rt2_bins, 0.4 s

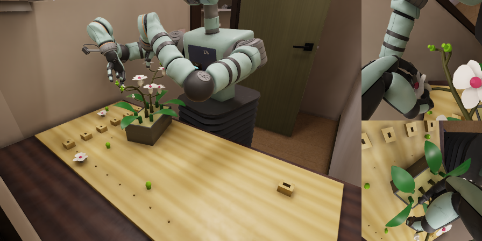R 519 -34 238, 42 72 -55, -72 -11 -69, 17, tips 13 19 105, 12 61 105, 6 36 62. L 357 -78 258, 15 -18 -97, 49 87 -8, 4, tips 14 -27 90, 17 -49 91, 6 -38 55. Base. Camera 759 693 474, -52 -70 -49, -80 61 -3

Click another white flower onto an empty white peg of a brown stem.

0 129 129 128 128 128 128 199 128 128 128 128 128 128 128 128 128 130 129 136 128 128 128 253 128 128 128 128 128 128 128 128 128 128 128 128
